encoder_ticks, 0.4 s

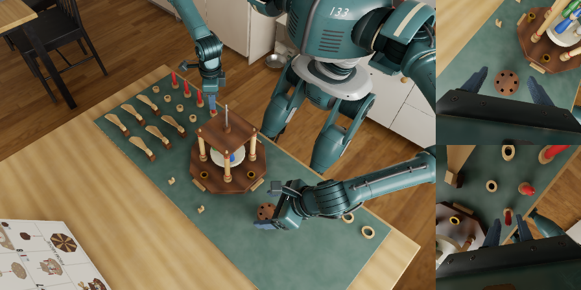R joints 107 44 -119 122 -88 70 -61, 374 -169 73, 0 0 -100, -71 -71 0, 33. L joints 87 55 -102 87 120 -47 -52, 541 211 69, 21 -59 -78, -94 -35 1, 85. Torso joints 399. Base. Camera 864 421 833, -39 -46 -79, -72 69 -5
3268,2554,698,3433,1047,2843,1350,33,3036,2676,885,3043,3414,1508,1451,85,399,0,0,2048

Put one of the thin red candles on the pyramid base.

3268,2554,698,3433,1047,2843,1347,0,3036,2676,885,3043,3414,1508,1451,85,399,0,0,2048
